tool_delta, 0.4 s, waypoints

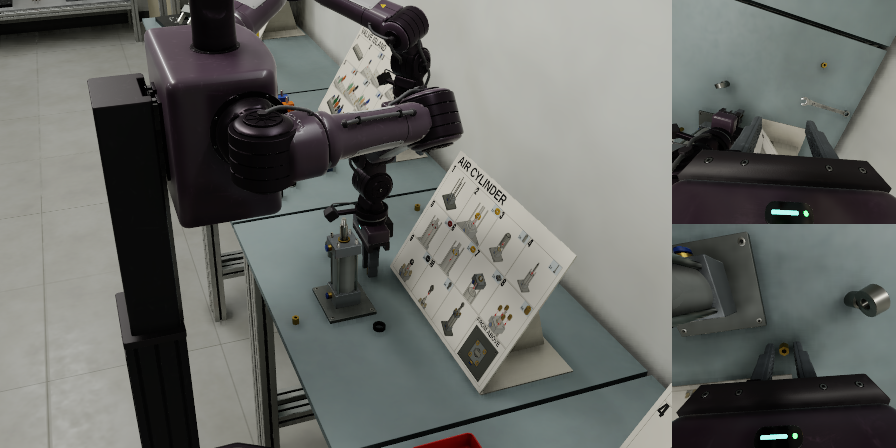R 73 948 1383, 0 100 0, -28 0 96, 27. L 153 743 1530, 0 100 0, 88 0 48, 62. Base. Camera 966, 0 52 86, 100 0 0

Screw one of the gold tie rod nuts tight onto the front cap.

R499500499500500500473 L500500500 B500500500
